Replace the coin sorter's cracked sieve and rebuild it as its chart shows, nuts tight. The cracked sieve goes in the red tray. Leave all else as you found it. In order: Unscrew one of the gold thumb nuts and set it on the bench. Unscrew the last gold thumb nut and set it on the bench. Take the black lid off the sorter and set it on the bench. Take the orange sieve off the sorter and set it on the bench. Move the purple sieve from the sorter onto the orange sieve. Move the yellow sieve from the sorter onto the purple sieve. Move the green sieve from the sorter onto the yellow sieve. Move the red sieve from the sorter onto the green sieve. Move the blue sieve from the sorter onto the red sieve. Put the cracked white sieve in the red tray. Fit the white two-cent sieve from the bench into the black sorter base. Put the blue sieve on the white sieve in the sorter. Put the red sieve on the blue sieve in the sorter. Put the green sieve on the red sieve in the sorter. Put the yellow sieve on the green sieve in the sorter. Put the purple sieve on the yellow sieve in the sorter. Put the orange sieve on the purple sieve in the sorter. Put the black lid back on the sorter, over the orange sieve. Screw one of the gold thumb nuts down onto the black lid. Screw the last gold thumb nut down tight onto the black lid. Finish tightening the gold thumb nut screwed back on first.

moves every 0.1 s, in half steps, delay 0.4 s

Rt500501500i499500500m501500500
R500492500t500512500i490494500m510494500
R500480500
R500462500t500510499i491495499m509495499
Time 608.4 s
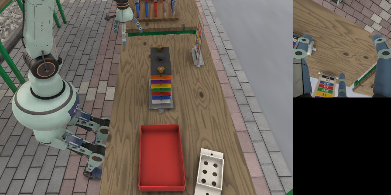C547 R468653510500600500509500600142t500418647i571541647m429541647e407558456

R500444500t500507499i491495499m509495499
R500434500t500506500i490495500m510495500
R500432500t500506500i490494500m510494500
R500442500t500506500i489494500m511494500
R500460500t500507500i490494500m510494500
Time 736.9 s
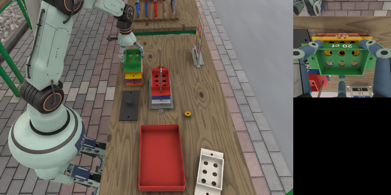C547 R470675490500600500551500586107t500441647i548525647m438535647e432566426

R498534501
R498526501
R500514500
hold
hold
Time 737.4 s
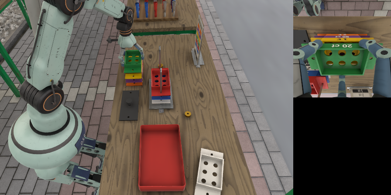C547 R469678490500600500551500586107t500441647i548524647m438535647e433567427

Rt500505500i492499500m513492502
Rt500502500i497500500m504497501
R500498500t500499500i501501500m499501500
R500494500t500497500i503502500m497502500
R500480500t500494500i505503500m496502500
R500464500t500481500i521514499m492504500
R499438498i520515499m494503500
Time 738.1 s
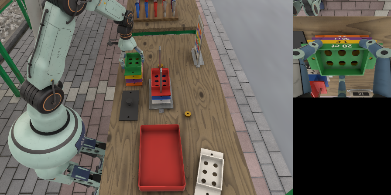C547 R469682490500600500551500586108t500441647i549524647m437536646e434568428

R503416495t500487500m497502500
R512402486t500494499
R522400475
R534408460i500501500
R543418449t500499500i500501500
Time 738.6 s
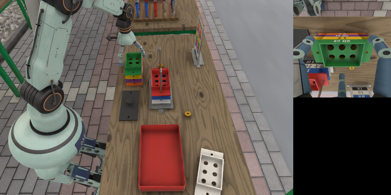C547 R469671489500600500551500586142t500423647i568538647m428541646e432565425

R553432440
R561446431
R565466426
R566484421
R567508423
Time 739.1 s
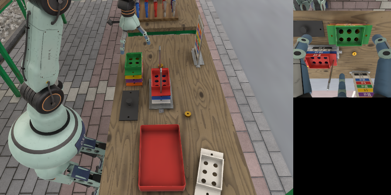C547 R478646479500600501551499586142t500418646i571541646m428541646e427560414

R565532426
R556560437
R545580449
R531594465
R518600478
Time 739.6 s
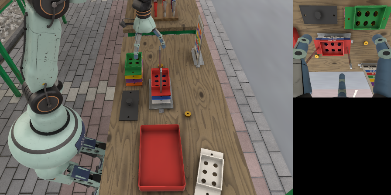C547 R496642459500600501551500586142t500418647i571541646m428541646e428559407

R509600489
R503592497
R500572500
R500546500
R500522500
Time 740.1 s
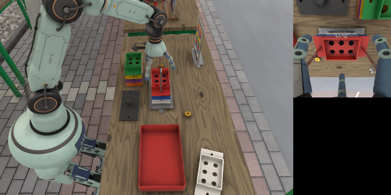C547 R505665448500600500551500586142t500418647i571541646m428541646e437563409

hold
hold
hold
R500500500t500512500i489494500m511494500
hold
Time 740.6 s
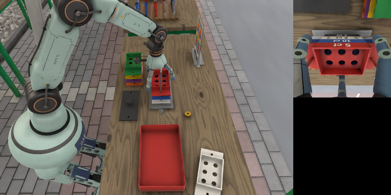C547 R506680448500600500551500586142t500418647i571541646m428541646e443568412

Rt500511500i490494500m510494500
Rt500507500i491495500m510495500
Rt500506500i490494500m506497500
Rt500505500i501501500m500501500
Rt500507500
Rt500508500m500500501
Rt500499501i492496501m509494502
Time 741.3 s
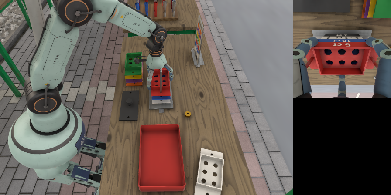C547 R506680448500600500551500586121t500431647i559534647m440534646e443568412

Rt500502501i485492501m516490502
R500500500t500506501i481489500m521487501
Rt500510501i484493500m519490501
Ri487498500m519490501
Ri489501501m518490502
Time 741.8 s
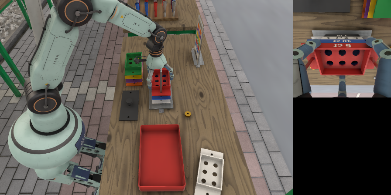C547 R505679448500600500551500586118t500437647i558534647m439536646e443568412

Rm517489502
Ri488502500
Rm517487501
R500494500
R500482500t500507500i488495500m519490502
R500460500
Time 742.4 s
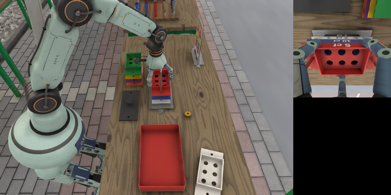C547 R505679448500600500551500586111t500437648i552527647m440535646e443568412

R500440500
R500424500
R500412500
R500404500i488500500m518488502
R500406500
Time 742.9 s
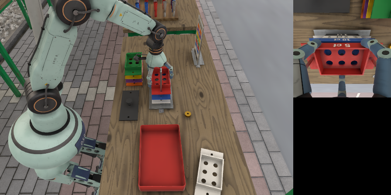C547 R505675448500600500551500586110t500438648i551526647m439535646e441566411

R500408500
R500412500
R495422506
R488440516i489502500
R473464533
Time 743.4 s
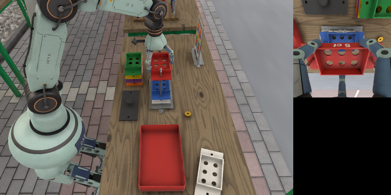C547 R505652448500600500551500586109t500438647i550524647m439535646e433561407

R455490551
R445512565
R442526570
R442538570i489502500m518487502
R443544567
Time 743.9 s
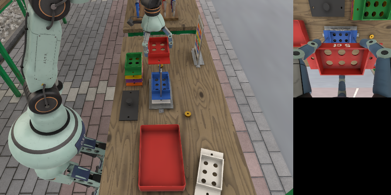C547 R502633452500600500551500586109t500438647i550525648m439535646e429559406

R445550565i490498500m520490502
R446554562
R447562560
R454564556
R459568550
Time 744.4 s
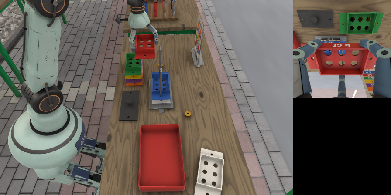C547 R487641470500600500551500586109t500438647i549525648m438534646e427559410

R466566540i489499500m518488502
R475558528
R488546514
R495528506
hold
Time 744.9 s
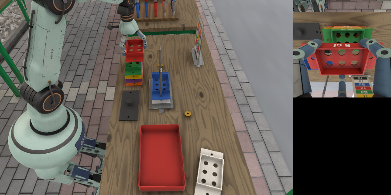C547 R473658486500600499551500586109t500439647i550524648m439535646e429562419

R500500500
hold
hold
R500516500
R498532501i489500500
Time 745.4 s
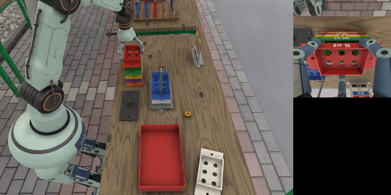C547 R470669490500600500551500586108t500438647i550524648m439535646e431564424

R499534502500502500500
R500526500
R500514500
hold
hold
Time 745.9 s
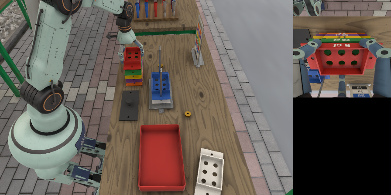C547 R469673490500600500551500586108t500438647i550524648m439535646e432565425

Rt500503500i494500500m509494501
R500500500t500501500i500500501m500500501
R500498500t500498500i502501500m498501500
R500494500t500496500i504502500m497502500
R500482500t500488500i514510499m492504500
R500464500t500483500i520515499m491505500
R501438498i516513499m495504500
R506414492t500492499
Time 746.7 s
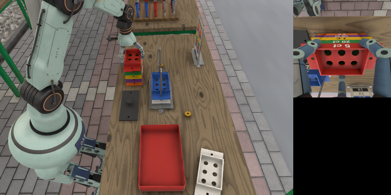C547 R469675490500600500552500585111t500438647i551524648m437536646e432566426

R515404481i502503499
R526406469i500501500
R540416452
R552432438
R560452429
